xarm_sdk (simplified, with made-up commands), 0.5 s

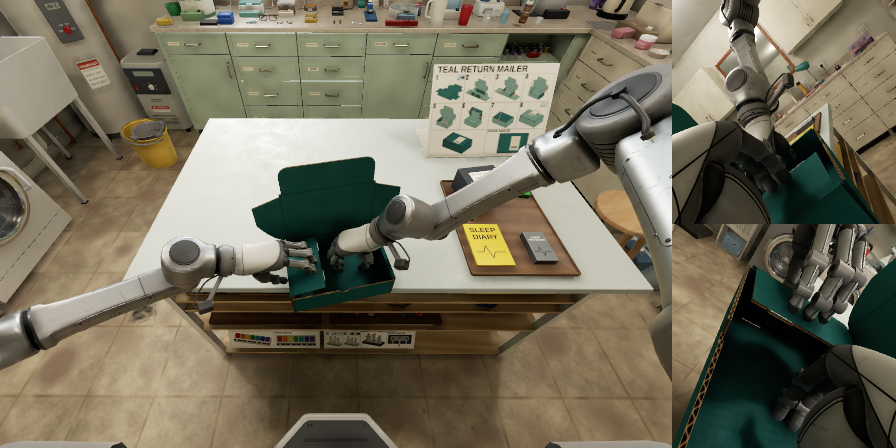R 515 -38 819, 6 -2 -100, 14 99 -2, 34, tips 14 26 134, 25 76 135, 6 76 135, -11 77 131. L 461 90 873, 18 -49 -85, -17 84 -52, 65, tips 12 -11 134, 25 -92 136, 6 -92 136, -12 -92 131. Base. Head 0 50. Camera 128 0 1452, 64 0 -77, 0 -100 0
right.set_servo_cartesian([515.1, -38.5, 819.5, -179.1, 3.6, 171.8])
right.set_gripper_position(281)
right.move_thumb(14.4, 25.5, 134.2)
right.move_index(25.0, 76.0, 135.1)
right.move_middle(6.1, 76.1, 134.9)
right.move_ring(-11.5, 76.6, 131.3)
left.set_servo_cartesian([461.4, 90.4, 873.1, -148.8, 4.0, -166.0])
left.set_gripper_position(536)
left.move_thumb(12.0, -10.6, 134.1)
left.move_index(24.7, -92.1, 135.6)
left.move_middle(6.2, -92.4, 135.5)
left.move_ring(-11.6, -91.7, 131.2)
base.move(0.0, 0.0, 0.0)
head.move(0.0, 50.1)

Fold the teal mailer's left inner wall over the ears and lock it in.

right.set_servo_cartesian([515.5, -39.5, 807.7, -177.8, 4.0, 171.7])
right.set_gripper_position(373)
right.move_thumb(14.3, 25.7, 134.2)
right.move_index(26.6, 98.4, 136.5)
right.move_middle(6.1, 75.5, 135.0)
right.move_ring(-11.4, 76.2, 130.8)
left.set_servo_cartesian([464.6, 91.2, 852.5, -179.5, 4.9, -168.5])
left.set_gripper_position(396)
left.move_thumb(13.0, -22.0, 133.2)
left.move_index(24.6, -83.9, 134.5)
left.move_middle(6.2, -86.1, 134.6)
left.move_ring(-11.6, -82.4, 131.2)
